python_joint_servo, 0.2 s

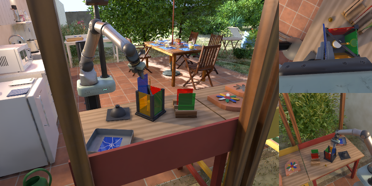R joints -29 31 -4 85 32 71 -109, 496 339 262, -25 40 -88, 85 53 0, 4. Torso joints 546. Camera 1560 -10 649, -87 27 -41, 31 95 -4
arm.servo_j([-0.499, 0.541, -0.064, 1.483, 0.556, 1.231, -1.905])
arm.gripper.move(0.004)
torso.move(0.546)

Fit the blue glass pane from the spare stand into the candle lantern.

arm.servo_j([-0.496, 0.576, -0.059, 1.526, 0.572, 1.163, -1.947])
arm.gripper.move(0.000)
